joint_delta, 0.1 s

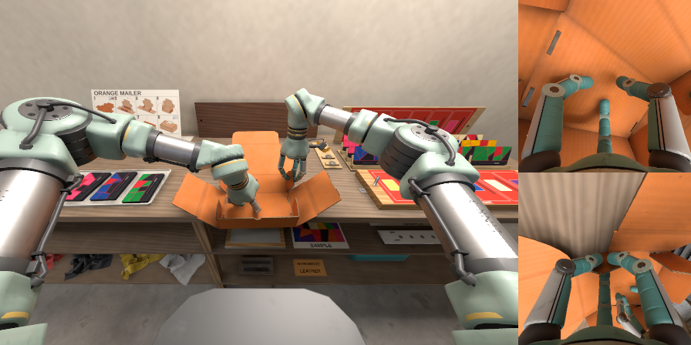R joints 99 17 -92 64 -121 120 32, 591 -117 68, -8 -1 -100, -90 44 6, 10, tips 0 -12 147, 11 7 147, -12 7 147. L joints 109 22 -112 113 -123 71 53, 513 32 23, 37 -16 -92, 84 -37 40, 40, tips 0 28 146, 24 -14 146, -24 -14 146. Torso joints 253. Base. Head 0 37. Camera 111 0 453, 79 0 -61, 0 -100 0

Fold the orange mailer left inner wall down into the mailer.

R500496500496500501504491t500505500i495497500m505497500 L489497493501492497506529t500500500i511489503m478482504 B500500500 E500500
